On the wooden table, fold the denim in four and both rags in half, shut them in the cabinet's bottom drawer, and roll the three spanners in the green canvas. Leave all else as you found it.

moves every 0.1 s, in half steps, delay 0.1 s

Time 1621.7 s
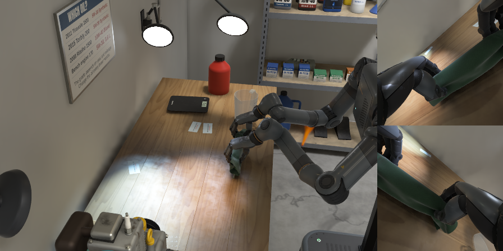C532 R562764651488599502403488521014t517535622i525564624m506567624r486559620e669751674 L552764609488599503597512479022t517473624i525434625m506434625r486439621e622730520

R520500498500498504500 L520502496500500504500
R520502496500500504500 L520502494500500504500e510500486
R520502496502500506500 L520502494500500506500e510500486
R522502496 L522502496e512504488
R522500498500500504500 L522502496502500504500e514506488
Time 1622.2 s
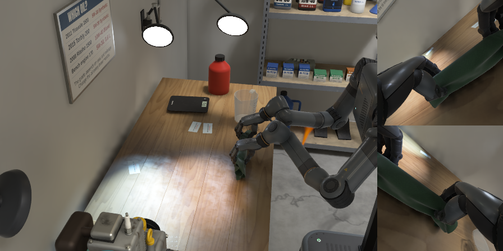C532 R568765650483598503404483520014t518535622i525564624m506567624r486559620e677754674 L558765607483599503596517479022t517473624i525434625m506434625r486439621e626731517

R520502498500500504500 L518500496
R518502498502500504500 L518502496500500504500
R516502498 L516502496
R516502498500500502500 L516502496500500502500
R516500498500500504500 L516502496500500502500
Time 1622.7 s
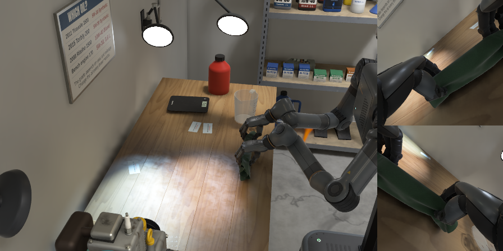C532 R572765649480598504404480520014t518535622i525564624m506567624r486559620e682754675 L563765607480598504596520479022t517473624i525434625m506434625r486439621e628732515

R514500498 L516502496500500504500
R510500498
hold
L500498498
hold
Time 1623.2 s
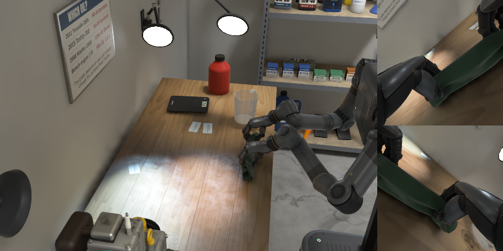C532 R575766648479598504405478520014t518535622i525564624m506567624r486559620e685755675 L565766606478597504595522479022t517473624i525434625m506434625r486439621e630733513

hold
hold
R502500500500500502500 L502500498
R504502500 L504504498
R506502500 L506504498
R506502500 L506504498
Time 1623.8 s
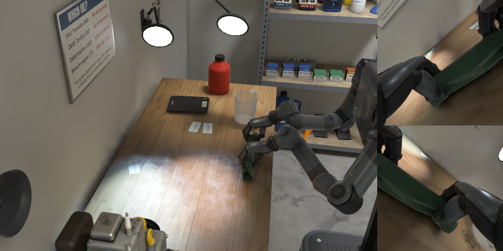C532 R575766648478597504405478520014t518535622i525564624m506567624r486559620e686755675 L566766606478598504595522479022t517473624i525434625m506434625r486439621e631733513

R506502500502500500500 L506504498
R506502500 L506504498
R506502500 L506502498
R506504500 L506502498
R506502500 L506502500
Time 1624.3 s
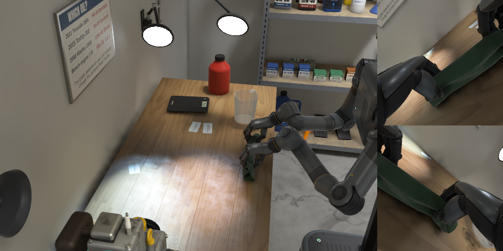C532 R576768648478597505405478520014t518535622i525564624m506567624r486559620e687755675 L567768605478598504595522479022t517473624i525434625m506434625r486439621e632734513

R506502500500500502500 L506502500
R506502498 L506504498
R506502498 L506504498
R504504498 L504504498
R504504500 L504504500
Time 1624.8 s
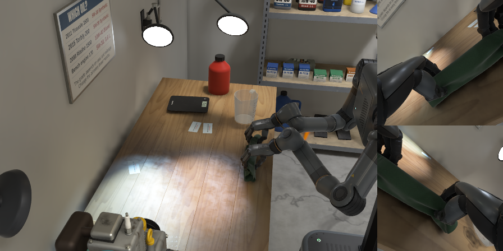C532 R577769647477597505405477520014t517535622i525564624m506567624r486559620e690755674 L569769605478597504595522479022t517473624i525434625m506434625r486439621e633734512

R504504500500500498500 L504504500
R504504500 L504502500500498498500
R504506500 L504502498
R506508500 L504504500
R500498500 L500498500
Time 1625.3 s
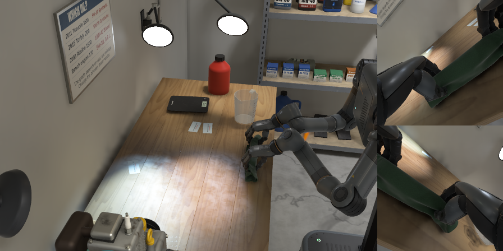C532 R578770647478597505405478520014t517535622i525564624m506567624r486559620e690755674 L569771605479598504596521480022t517473624i525434625m506434625r486439621e634735512

hold
hold
hold
hold
hold
hold
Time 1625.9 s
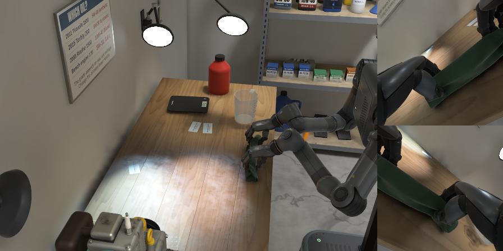C532 R578770647478598505405478520014t517535622i525564624m506567624r486559620e690755674 L569771605479598504596521480022t517473623i525434625m506434625r486439621e634735512

L500500500
L502502500
L502502500
L502502500500502500500
L500502500
L502504500
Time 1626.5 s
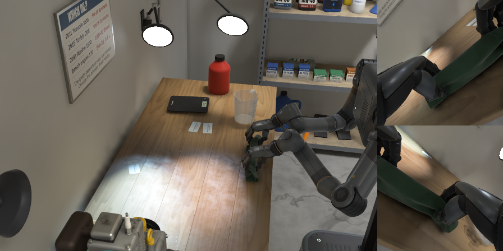C532 R578770647478598505405478520014t517535622i525564624m506567624r486559620e690755674 L569771605479598505595521479022t517473623i525434625m506434625r486439621e634735512

L502504500
L500498500
hold
hold
hold
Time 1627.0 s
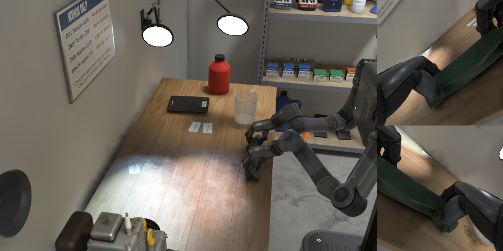C532 R578770647478598505405478520014t517535622i525564624m506567624r486559620e690755674 L569771605479598505596521479022t517472623i525434625m506434625r486439621e634735512

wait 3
R500500500t501509497i499494498r500501500 L500500500t501485496i499509497m500505498
Rt500502500i500497500m500498500r500504500 Lt500491498i500505498m500503499r500498500
Rt500494501i500502500m500500501r499508501 Lt500499500i500500499m500499500r499494500
R502502500t500492501i500503501m500501501 Lt500501500i500499500m500498500r499493500
Rt500492500i500504500 L500500500t500501500
R500500500t500495501i500501501m500499500r500501500 L502500500
Rt500494500i500503500m500502499r500502500 Lt500502500i500499500m500498499r500498500
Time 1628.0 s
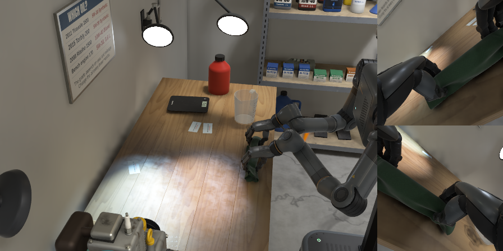C532 R578770647478598505405478520025t517526623i525568625m506568625r486567621e690755674 L569772605479598504596521479026t517474624i525432625m506432625r486432621e634735512

R500500500t500497500i500501500m500500499r500501500 Lt500501500m500500499r500500499
Rt500495500i500505500m500504500r500504500 L500500500t500504500i500496500m500496499r500497500
Rt500499500i500503500
Ri500501500 Li500498500
Rt500501500 Lt500502499m500498500
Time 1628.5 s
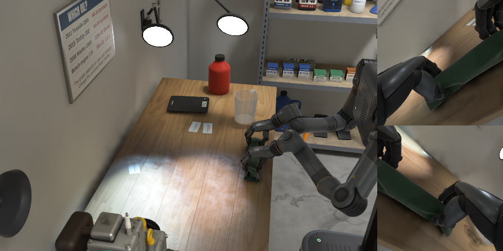C532 R578770647478598505405478520034t517521624i526572625m506571625r485571621e690755674 L569772605479598504595521479034t517479624i526428625m506428624r485429621e634735512

Rt500499500i500501500m500502500r500502500 Lt500503499i500499500m500497500r500498500
Rt500499500r500502500 Lr500498500
R500502500 Lm500499500
Lt500499501i500501500r500501500
Lt500494500i500504499m500501500r500505500
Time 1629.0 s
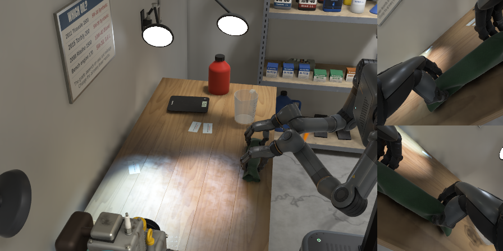C532 R578770647478598505405478520035t517521624i526573625m506573625r485573621e690755674 L570772605479598504595521479039t517482623i526427625m506425624r485427621e634735512

Lt501488499i499507499m500503500
Lt501486498i499508499m500504500
Lt500491498i500505499r500502500
Rt500498500i500502500m500502500r500502500 Lt500494499i500503500r500500499
Lt499503500i500497500m500499500r500497500
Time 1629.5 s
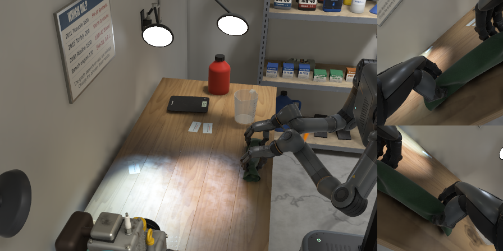C532 R578770647478598505405478520035t517521624i526573625m506573625r485573621e690755674 L570771605479598504595521479026t518472623i525433624m506427624r486432621e634735512

Rm500502500 Lt499509501i501492501m500497500r499493500
L500502500t499510501i501492500r499493500
hold
Li500498500
hold
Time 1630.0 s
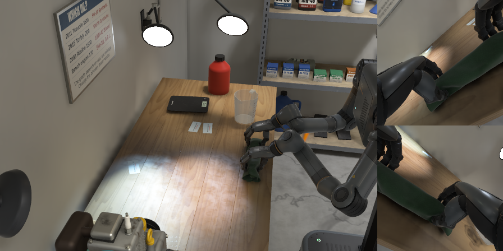C532 R578770647478598505405478520039t517519624i526575625m506575625r485575621e690755674 L569772605479598504595521479038t516480623i526426624m506425624r485425621e634735512

hold
Rt500497500i500503500m500503500r500503500 Lt501503500i500497500m500497500r500498500
hold
Lr500498500
Rt501500500i500499500m500499500r500500499 Lt500501500
R500502500t500497500i500503500m500502500r500503500 Lt500503500i500498500m500498500r500497500
Li500498500m500498500
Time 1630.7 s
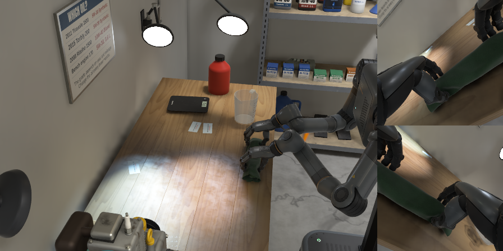C532 R578770647478597505405478520044t517517624i526577625m506577625r485577621e690755674 L570772605479598504595521479045t517484623i526422624m506422624r485423621e634735512

Rm500503500
Rt499500500i500500499m500500499r500499500
Rt500496500i500503500m500504500r500503500 Lt500503500i500496500m500496500r500496500
L500502500
Lm500497500
Rt501500500i500501500m500500499r500501500 Li500501500m500500501r500501500
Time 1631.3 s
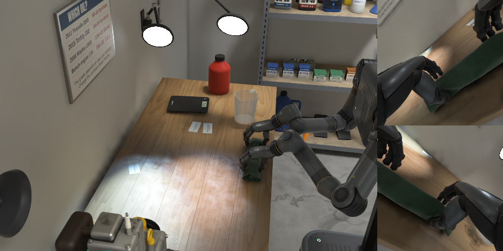C532 R578771647478598505405478520054t517511624i527582625m506583625r484582621e690755674 L569772605479598504595521479055t517488623i527418625m506417624r484417621e634735512

Rt500497500i500504500m500503500r500504500 Lt500504500i500497500m500497500r500497500
R502502500
hold
R500500500
Rt500499500
hold
Rt500495500i500504500m500504500r500504500 Lt500504500i500496500m500496500r500496500
R500500500
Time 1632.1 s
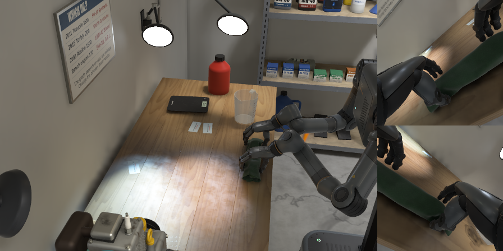C532 R578771647478598505405478520063t517507624i527587625m506586625r484587621e690755674 L570772605479598504595521479063t517493623i527414625m506414624r484414621e634735512

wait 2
Rm500501500
Rt500499500i500501500m500501500r500501500 Lt500499500m500501500r500501500
Rt500497500i500503500m500504500r500503500 Lt500504500i500496500m500497500r500496500
R500502500m500503500
hold
Lr500499500
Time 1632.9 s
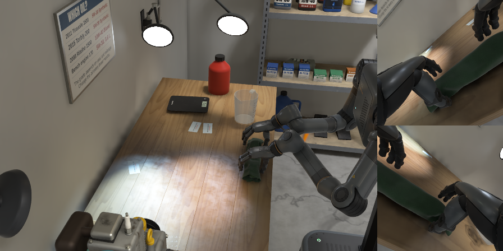C532 R578771647478598505405478520075t516501624i528592625m506593625r483592621e690755674 L570772605479598504595521479075t517499623i528407625m506408624r483407621e634735512

Lm500499500
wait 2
R500498500
R500492500e500494500 L500494500e500494500
R500482500e500482500 L500484500e500484500
R500472500e500470500 L500472500e500472500
R502464500e500462500 L502462500e500462500
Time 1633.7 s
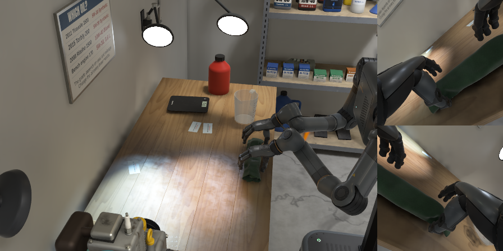C532 R578768647478598505405478520075t516501624i528593625m506593625r483593621e690752674 L569769605479598504595521479076t517500623i528407625m506407624r483407621e634732512

R502454500e500458500 L502454500e500458500
R500446500e496458500 L500448498e498456500
R500450500e496458500 L500452500e498458500
R500458500e500458500 L500458500e500458500
R500462500e502458500 L500460500e500458500
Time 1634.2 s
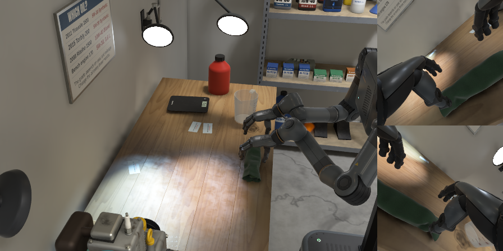C532 R578755647478598505405478520075t516501624i528593625m506593625r483593621e690741674 L570756605479598504595521479076t517500623i528407625m506407624r483407621e634720512

R500458500e500458500 L500458500e500458500
R500458500e500458500 L500458500e500458500
R500458500e500458500 L500458500e500458500
R500456500e500458500 L500456500e500458500
R500460500e500458500 L500460500e500458500
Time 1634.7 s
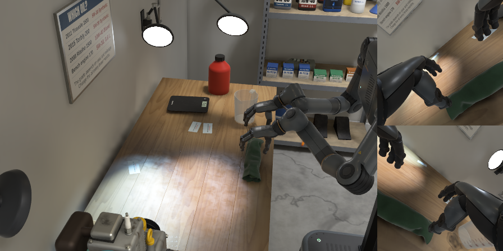C532 R578744647478598505405478520075t516501624i528593625m506593625r483593621e690731674 L570745605479598504595521479076t517500623i528407625m506407624r483407621e634711512

R500460500e502458500 L500460500e500458500
R502458500e500458500 L500456500e500458500
R502458500e500460500 L500458500e500460500
R500462500e500460500 L500462500e500460500
R500460500e500458500 L500460500e500460500
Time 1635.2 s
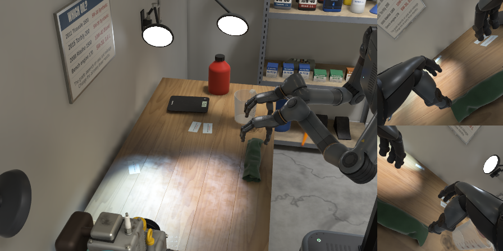C532 R578732647478598505405478520075t516501624i528593625m506593625r483593621e690718674 L570733605479598504595521479076t517500623i528407625m506407624r483407621e634697512

R500458500e500458500 L500458500e500458500
R500458500e500458500 L500458500e500458500
R500464500e502458500 L500464500e502460500
R500472500e504460500 L500474500e502462500
R500484500e504474500 L502484500e502476500
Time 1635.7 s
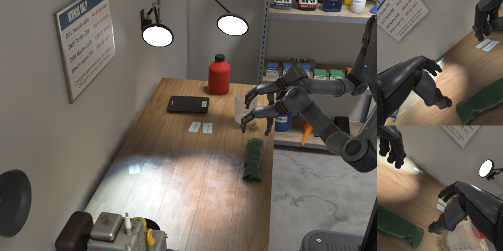C532 R578723647478598505405478520075t516501624i528593625m506593625r483593621e690709674 L569723605479598504595521479076t517500623i528407625m506407624r483407621e634688512

R500494500
hold
hold
hold
hold
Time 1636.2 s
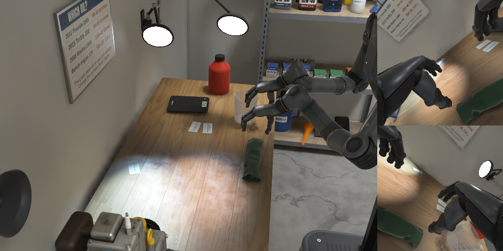C532 R578721647478598505405478520075t516501624i528593625m506593625r483593621e690705674 L570722605479598504595521479076t517500623i528407625m506407624r483407621e634685512

hold
hold
hold
hold
hold
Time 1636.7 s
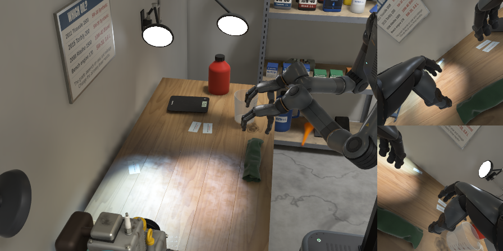C532 R578721647478598505405478520075t516501624i528593625m506593625r483593621e690705674 L570722605479598504595521479076t517500623i528407625m506407624r483407621e634685512

hold
